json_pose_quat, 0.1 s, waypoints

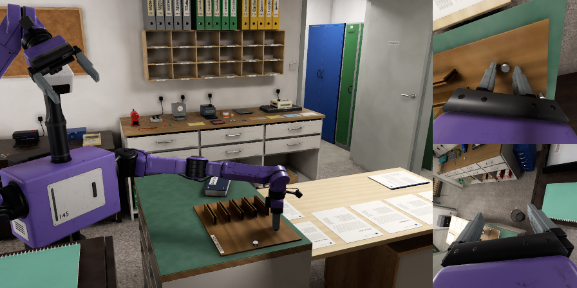R 418 -128 676, 73 13 -67, -19 -90 -38, 94. L 572 595 36, 0 0 -100, 50 -87 0, 37. Base. Camera 1167 -564 782, -59 75 -30, 79 61 -1
{"right": {"position": [0.418, -0.128, 0.676], "rotation": [0.143, -0.899, 0.165, -0.380], "gripper": 0.094}, "left": {"position": [0.572, 0.595, 0.036], "rotation": [0.001, 0.967, 0.256, 0.000], "gripper": 0.037}, "base": [0.000, 0.000, 0.000]}

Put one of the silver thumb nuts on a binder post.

{"right": {"position": [0.419, -0.128, 0.676], "rotation": [0.143, -0.899, 0.165, -0.379]}, "left": {"position": [0.575, 0.596, 0.023], "rotation": [-0.001, 0.968, 0.249, 0.002]}}
